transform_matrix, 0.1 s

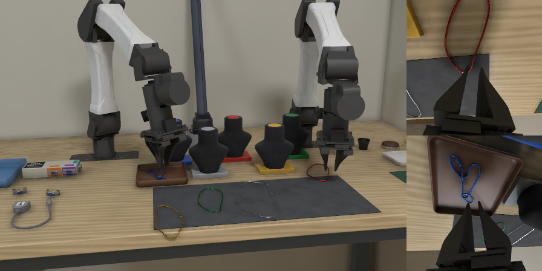R 274 -133 45, 12 15 -98, -43 90 8, 15. L 343 272 33, 3 -1 -100, 30 96 0, 20. Camera 1274 -144 389, -96 11 -27, 12 99 -2
right matrix: -0.896 -0.428 0.119 0.274 -0.410 0.900 0.149 -0.133 -0.171 0.085 -0.982 0.045; gripper: 0.015
left matrix: -0.955 0.296 0.028 0.343 0.295 0.955 -0.013 0.272 -0.031 -0.004 -1.000 0.033; gripper: 0.020

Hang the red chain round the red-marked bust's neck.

right matrix: -0.800 -0.572 0.183 0.254 -0.520 0.812 0.267 -0.109 -0.301 0.118 -0.946 0.076
left matrix: -0.950 0.311 0.031 0.341 0.311 0.950 -0.014 0.271 -0.034 -0.004 -0.999 0.022
